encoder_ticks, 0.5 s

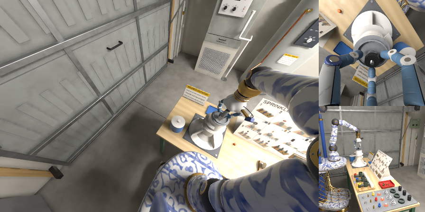R joints 3 5 13 113 -1 62 -95, 421 59 991, 0 0 -100, -26 97 0, 43, tips 0 -30 147, 25 15 146, -26 15 147. Torso joints 470. Base. Camera 0 190 1483, 48 31 -82, 54 -84 0
2087,2101,2199,3339,2036,2753,970,43,0,-30,147,25,15,146,-26,15,147,470,0,0,2048

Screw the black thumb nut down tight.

2117,2103,2231,3337,2031,2757,305,23,0,-17,147,15,9,146,-14,9,147,470,0,0,2048
